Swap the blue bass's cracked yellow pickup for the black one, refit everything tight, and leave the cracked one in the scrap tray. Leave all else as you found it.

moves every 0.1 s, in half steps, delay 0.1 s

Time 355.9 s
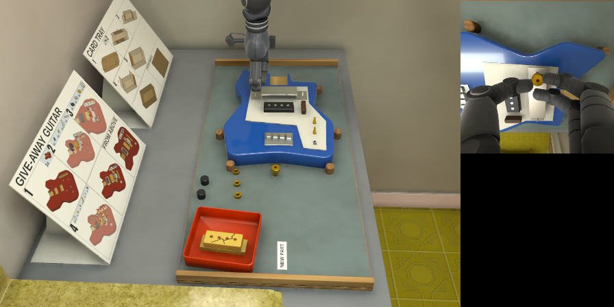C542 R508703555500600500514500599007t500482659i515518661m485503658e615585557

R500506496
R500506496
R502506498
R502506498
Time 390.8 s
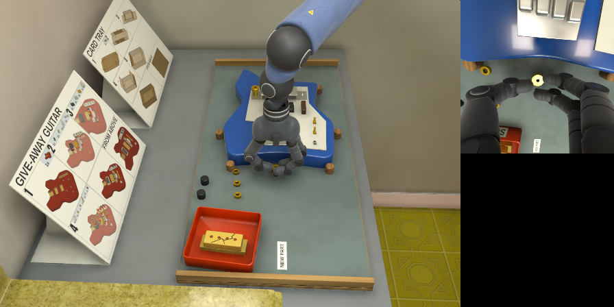C542 R516717480500600500600500493007t500482659i515518661m485504657e594596546

R500470498
R500446498i500490496m500499500
R502426500500498500500
R509422515500490500500e528458502
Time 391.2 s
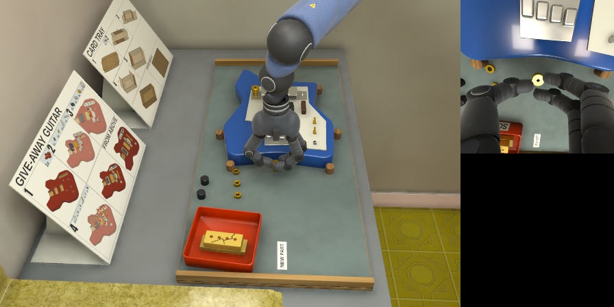C542 R516710480500600500600500494006t500482659i515518662m485504657e597591546

R518430541502476500500
R528452566500462500500
R533476582500452500500
R537494588500448498500e562496542
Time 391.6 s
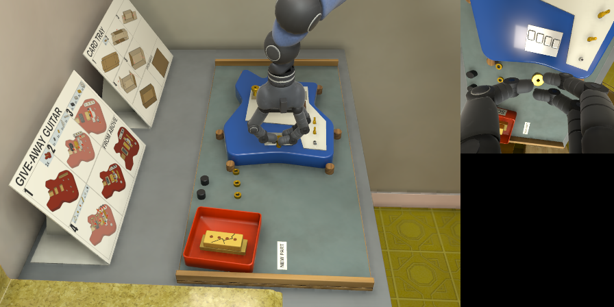C542 R521697494499600500598501520006t500482659i515518662m485503657e609584553

R537498588500448498500e562496540
R537496586500448500500e562500540
R537496586502446500500e562502538
R537498586502448500500e560504535
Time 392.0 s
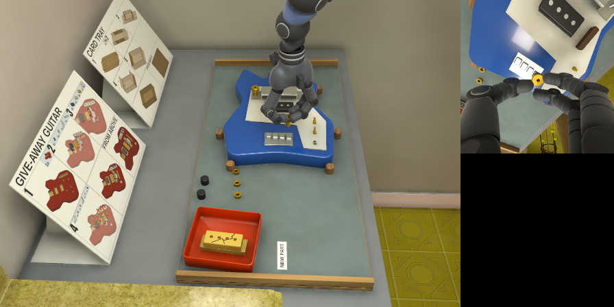C542 R528697511500600499585501552006t500482659i515518662m485503657e624583561

R537498588500448500500e560504533
R537496588500448500500e560504531
R537496586502448500500e559506527
R535496580502450500500e553506523
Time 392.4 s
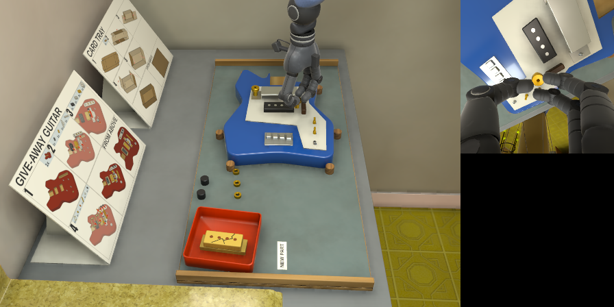C542 R538697533500600499554501584006t500482659i515518662m485503657e638584568

R532496574502454500500t500506497i500490494e547508521
R528498566502462500500e539508518
R523502553500468500500e529508514
R518506539500476500500
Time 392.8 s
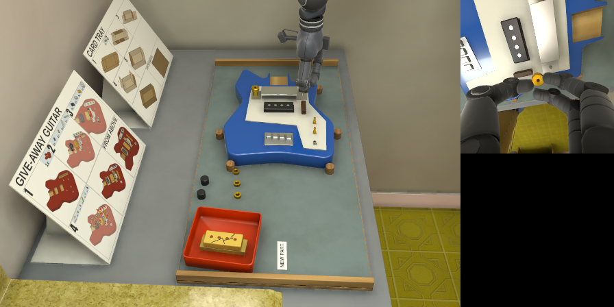C542 R544698547500600500529501596006t500482659i515518661m485503657e648585571

R513512523502484500500
R507512512502492500500
hold
hold
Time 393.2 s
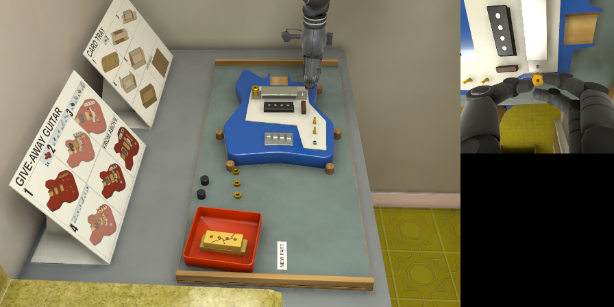C542 R546701552500600500519500598006t500482659i515518661m485503657e650586573

R500496496
hold
R496500498
R490502497
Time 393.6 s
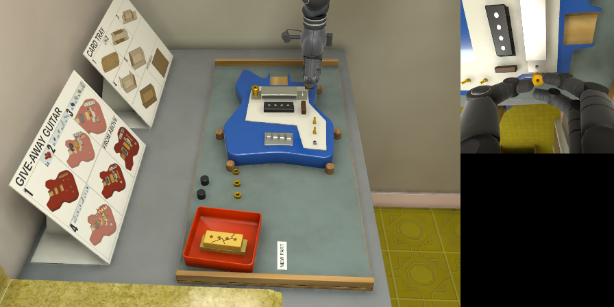C542 R546701552500600500519500598006t500482659i515518661m485503657e649586573

R486504497
R486502497
R490500497
hold
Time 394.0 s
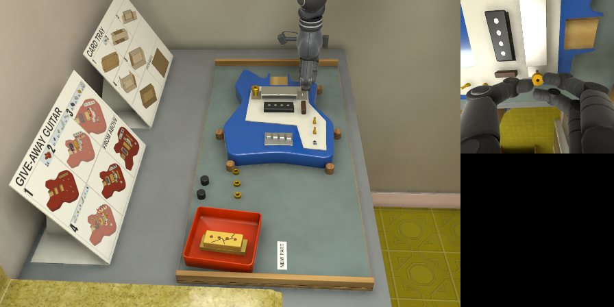C542 R543702552500600500519500598006t500482659i515518661m485503657e646587572

hold
hold
R500500496
R500504496
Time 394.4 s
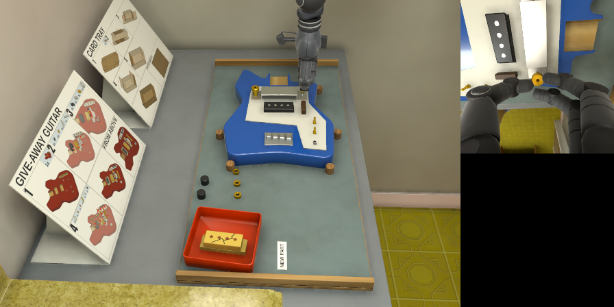C542 R542702552500600500519500598006t500482659i515518661m485503657e646587572

R502506498
R502504498
R502506498
R500506498
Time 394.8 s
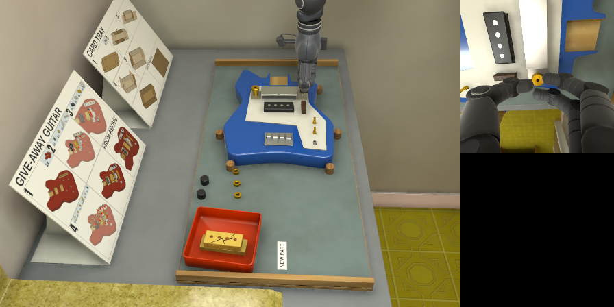C542 R542704552500600500519500598006t500482659i515518661m485503657e646588572

R500506498
R502504496
R500496498
hold
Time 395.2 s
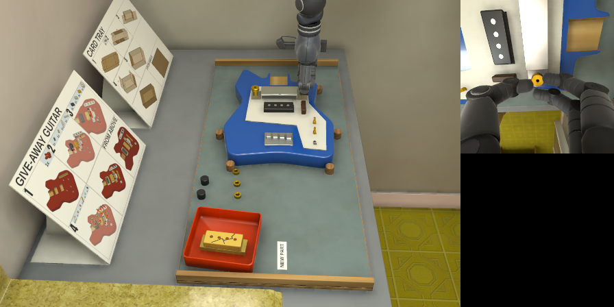C542 R542705552500600500519500598006t500482659i515518661m485503657e645588572

hold
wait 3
R500496498500508500500
R500496498500524500500
R500496496502552500500
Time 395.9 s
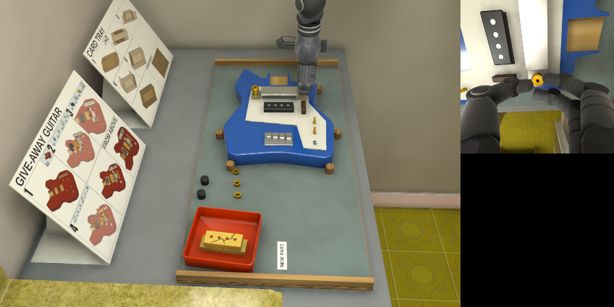C542 R542705552500600500524500597006t500482659i515518661m485503657e645589573

R498496494502580500500
R498496494500592500500e494518506
R496496494500596500500
R496496494502596498500
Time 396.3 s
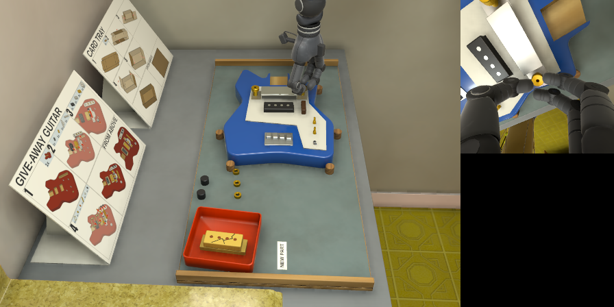C542 R542705551500600500573500568006t500482660i515518661m485503657e645592574

R496496494500596498500e490516503
R494498496500596500500
R496498496502596500500
R496498498502598500500e492518504
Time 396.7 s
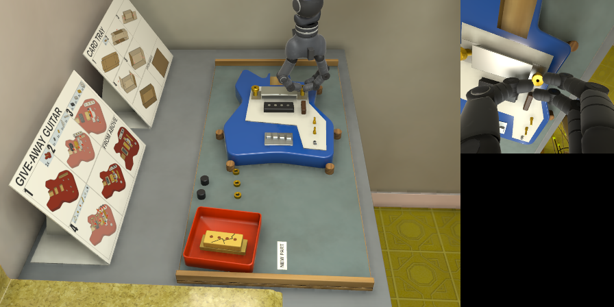C542 R540705551500600500600500492006t500482659i515518661m485503657e644596575

R494498498500598500500
R494498498500598500500
R496498500500598498500e492516504
R496498500500598498500
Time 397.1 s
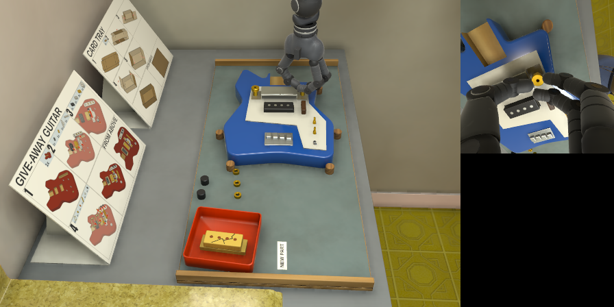C542 R539705552500600500575500434006t500482659i515518661m485503657e643599576

R496498500502596500500
R498498500502596500500e498516504
R498498502500598500500
R498498502500598500500
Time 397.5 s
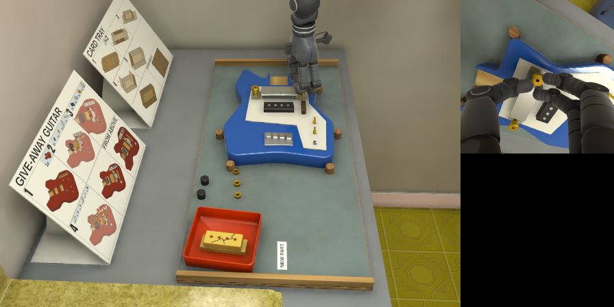C542 R539705553500600500501500400006t500482659i515518661m485503657e643602577

R500498502500596500500e500516506
R500498502500596500500
R502498502500596500500
R502498500500594500500e500514504
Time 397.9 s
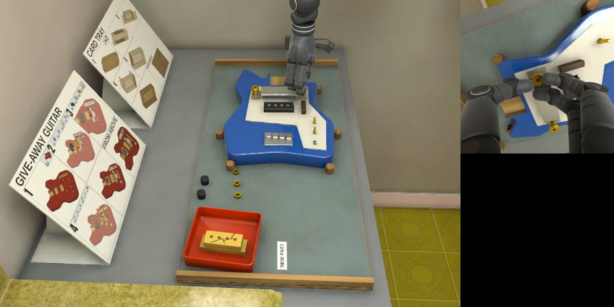C542 R539705554500600500441500419007t500481660i515517661m485503657e643605578

R502498500502592498500e500494498
R504498500502590500500e502486496
R504498498500590500500
R504500498500578500500t500504498i500495498e504502502
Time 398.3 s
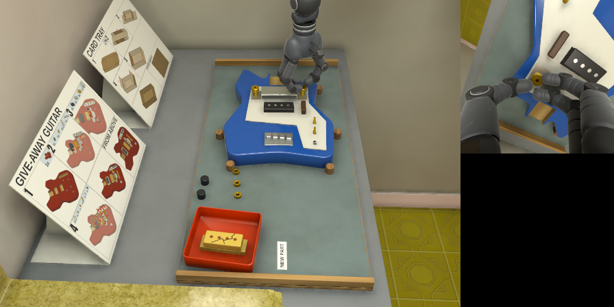C542 R540705554500600500403500475007t500481660i515517661m485503657e644604578

R502500498500554500500t500501500i500499500e502494498
R500498498500524500500t500499500i500502500m500501500
R500498498500496500500t500497500i500503500m500503500
R498500496500464500500t500496500i500505500m500505500
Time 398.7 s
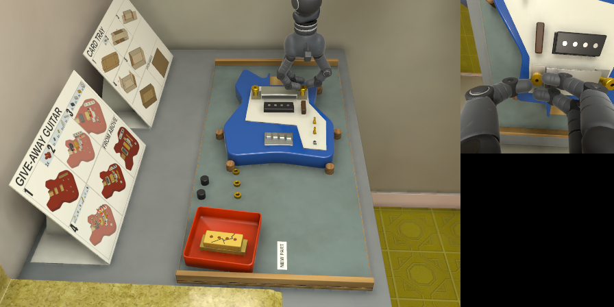C542 R540706555500600499400500507008t500480660i515517660m485503657e644603578

R496498496500432500500t500494500i500507500m500511501e494492496
R496496496500412502500t500495500i500503500m500514502
R496494494500406502500t500498499i500500499m500512502e494486494
R498498494500404500500t500502499i500498500m500508502
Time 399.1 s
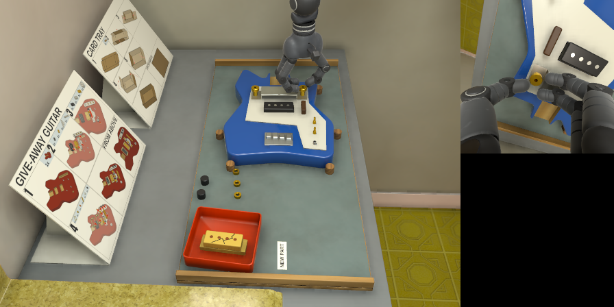C542 R539706554500600500415500448023t500474659i515523660m485517659e643600576

R496496494500402500500t500503499
R498498492500402500500i500499500e494488494
R500496492500402502500e494484492
R501496490500402502500t500501500e496486494
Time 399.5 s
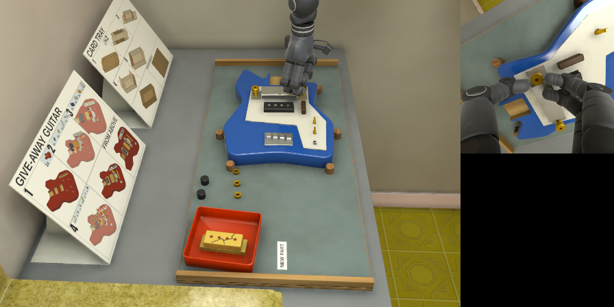C542 R539706553500600500472500404022t500477658i515521660m485520660e642596575

R500496492500402500500e494488494
R500496492500402500500e494488494
R504498492498404500500e498488494
R506496492498404500500e500486494
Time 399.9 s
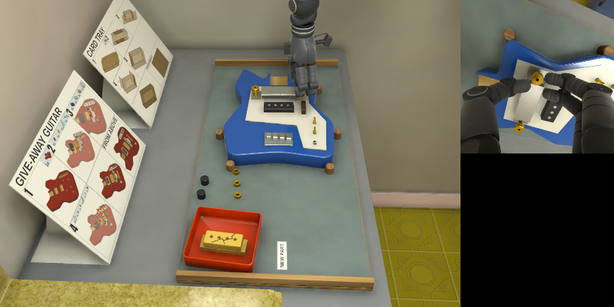C542 R539706552500600500544500410021t500477658i515521660m485520660e642592573

R506496494500402502500e500486494
R504496494500400502500
R506496494500402500500
R506496494500402500500e500484492
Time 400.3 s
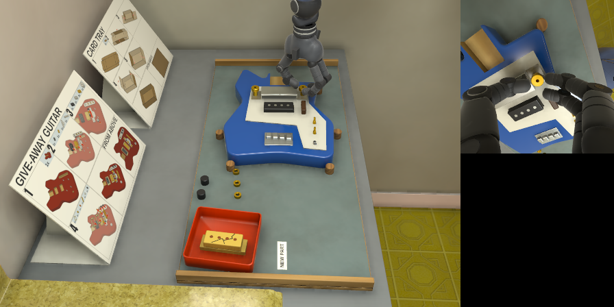C542 R540706551500600500593500464021t500477658i515521660m485520660e642589572

R508496496500402500500
R508496498500404500500
R508496500498402502500e504484494
R508498500498402502500e502482492
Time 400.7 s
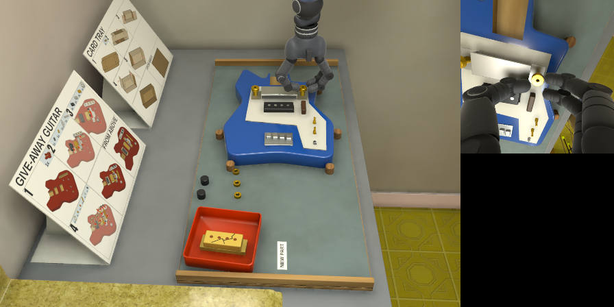C542 R541706551500600500596500527021t500477658i515521660m485520660e643584570

R506496500500402500500e500484492
R506496502500402500500
R504496502500404500500e498484492
R504496504500416502500t500505500i500495500m500495500
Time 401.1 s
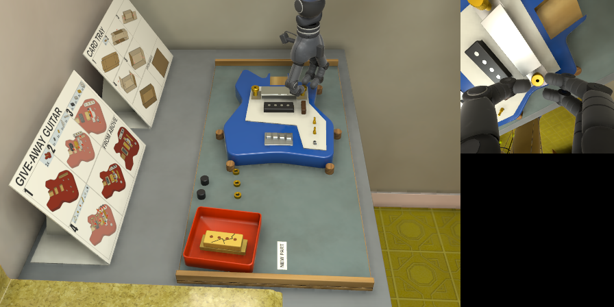C542 R542706552500600500545500590021t500478658i515521660m485520660e643580567

R502496500500446502500
R502498500500472500500i500495500m500495500e498512506
Rt500498500i500495500m500495500
Ri500500499m500495500
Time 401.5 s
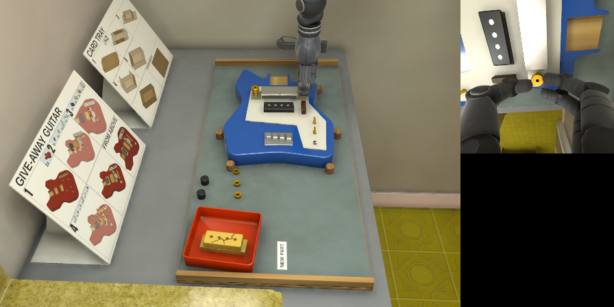C542 R542706552500600500519500598014t500480659i515517661m485515660e644580568

Rm500495500
Rm500495500
Rm500495500
R500496496500506500500t500503499i500499500m500500499e500518508
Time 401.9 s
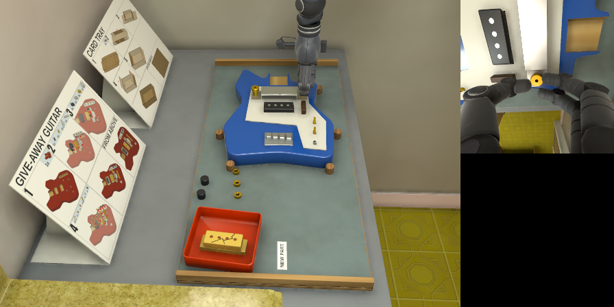C542 R542706553500600500519500598013t500478659i515517660m485510660e644580568

R500496496500516500500t500506498i500496499m500499498e501534518
R500498494500540500500t500506500i500500501m500498500
R500498492500570500500t500501500i500499500m500500501
R498498492500588500500t500503499i500497499m500499500
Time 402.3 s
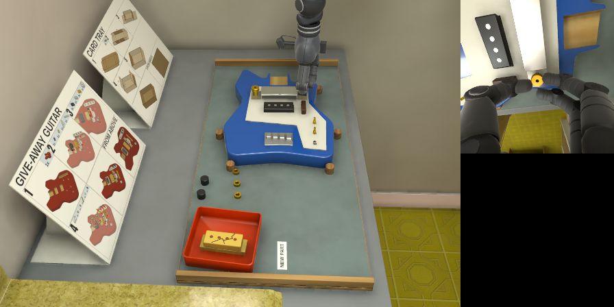C542 R542706552500600500547500588009t500481659i515518661m485508660e645585571

R498498494500594498500t500504497i500495497m500498498
R496498494502594498500t500506497i500494497m500497498
R496498494502594500500e492520506
R496498494502596500500t500507497i500493497m500497499
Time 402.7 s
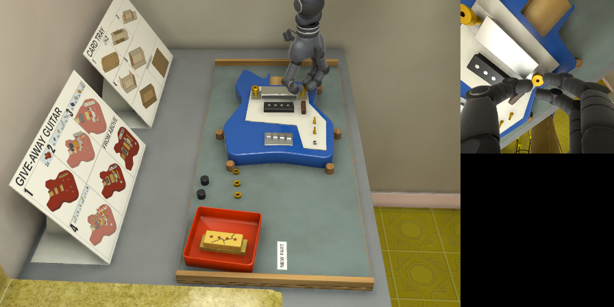C542 R541706551500600500590500544009t500481658i515518661m485506658e644590573

R496498496500596500500e492520506
R496498496500592500500i500492497
R496498496500588500500e492506500
R496498498500590500500
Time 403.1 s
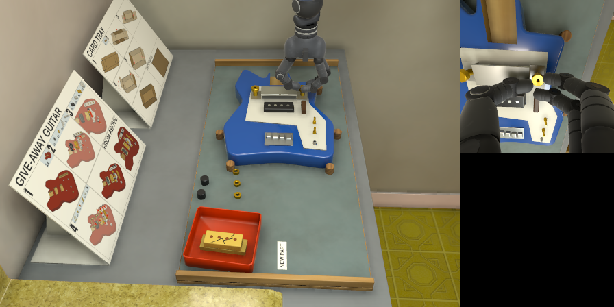C542 R540706551500600500595500467007t500482659i515518661m485504657e643592573

R496498498500594498500e492512502
R496498500500596498500
R496498500502598500500
R498498500502598500500e498520508
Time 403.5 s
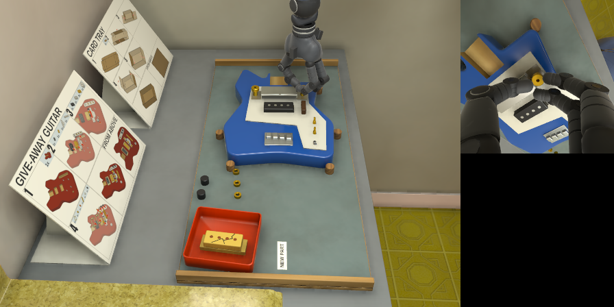C542 R539706552500600500549500413007t500482659i515518661m485504657e642595574

R498498500500598500500
R498498502500598500500e498518506
R500500502502598500500
R500498500502598500500
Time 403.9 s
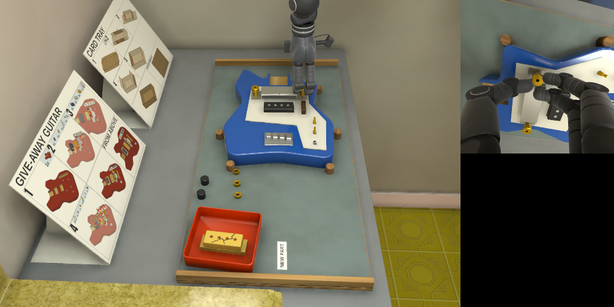C542 R539706553500600500486500401007t500481659i515518661m485504657e642598575

R502498500500598500500e502520508
R502500500500598500500
R502500500500596500500e502518506
R504498500500596500500
